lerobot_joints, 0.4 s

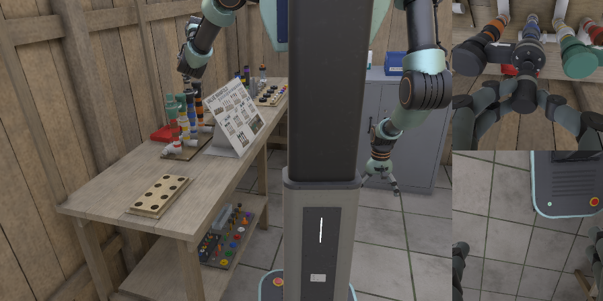R joints -40 0 92 0 -52 -90, 119 -235 750, 0 0 -100, 0 100 0, 126, tips 0 -75 146, 12 74 147, -12 74 147. L joints 27 32 85 10 -102 -24, 553 523 1119, 13 35 -93, -97 25 -4, 18, tips 0 16 144, 12 -19 146, -12 -18 146. Torso joints 918. Base. Camera -932 138 1451, 89 14 -43, 11 -99 -8
{"right_j1.pos": -39.8, "right_j2.pos": -0.2, "right_j3.pos": 91.9, "right_j4.pos": -0.1, "right_j5.pos": -52.0, "right_j6.pos": -90.2, "right_grip.pos": 100, "right_thumb_x.pos": 0.0, "right_thumb_y.pos": -74.9, "right_thumb_z.pos": 145.6, "right_index_x.pos": 11.5, "right_index_y.pos": 73.6, "right_index_z.pos": 146.7, "right_middle_x.pos": -11.5, "right_middle_y.pos": 73.6, "right_middle_z.pos": 146.7, "left_j1.pos": 27.2, "left_j2.pos": 32.0, "left_j3.pos": 84.6, "left_j4.pos": 10.0, "left_j5.pos": -102.4, "left_j6.pos": -23.7, "left_grip.pos": 14, "left_thumb_x.pos": 0.0, "left_thumb_y.pos": 16.1, "left_thumb_z.pos": 144.3, "left_index_x.pos": 11.5, "left_index_y.pos": -18.6, "left_index_z.pos": 146.2, "left_middle_x.pos": -11.5, "left_middle_y.pos": -18.5, "left_middle_z.pos": 145.9, "t1.pos": 918.0, "forward.pos": 0.0, "left.pos": 0.0, "turn_left.pos": 0.0}

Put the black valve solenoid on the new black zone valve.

{"right_j1.pos": -39.8, "right_j2.pos": -0.2, "right_j3.pos": 91.9, "right_j4.pos": 0.0, "right_j5.pos": -52.0, "right_j6.pos": -90.2, "right_grip.pos": 100, "right_thumb_x.pos": 0.0, "right_thumb_y.pos": -74.9, "right_thumb_z.pos": 145.6, "right_index_x.pos": 11.5, "right_index_y.pos": 73.6, "right_index_z.pos": 146.8, "right_middle_x.pos": -11.5, "right_middle_y.pos": 73.6, "right_middle_z.pos": 146.7, "left_j1.pos": 26.4, "left_j2.pos": 32.0, "left_j3.pos": 83.4, "left_j4.pos": 10.8, "left_j5.pos": -100.5, "left_j6.pos": -23.3, "left_grip.pos": 2, "left_thumb_x.pos": 0.0, "left_thumb_y.pos": -14.9, "left_thumb_z.pos": 127.3, "left_index_x.pos": 11.5, "left_index_y.pos": 9.4, "left_index_z.pos": 132.2, "left_middle_x.pos": -11.5, "left_middle_y.pos": 8.4, "left_middle_z.pos": 133.0, "t1.pos": 918.0, "forward.pos": 0.2, "left.pos": 0.0, "turn_left.pos": 0.0}
